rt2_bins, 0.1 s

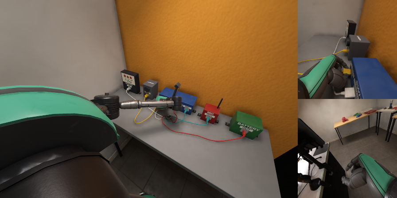R 608 -402 241, 77 -13 -62, -28 -95 -15, 10, tips 15 29 124, 15 65 125, 7 44 74, -10 40 66, -21 39 60. L 563 397 49, 63 26 -73, 37 -93 0, 0, tips 7 -46 119, 15 -73 126, 6 -45 63, -10 -43 56, -22 -42 51. Base. Head 43 38. Camera 81 59 553, 55 54 -64, 69 -73 -3

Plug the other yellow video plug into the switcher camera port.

0 128 128 128 128 128 128 228 128 128 128 128 128 128 128 128 128 128 128 128 128 128 128 126 128 128 128 128 128 255 128 131 130 127 125 130 128 128 128 128 128 128 128 128 128 128 128 128 128 128
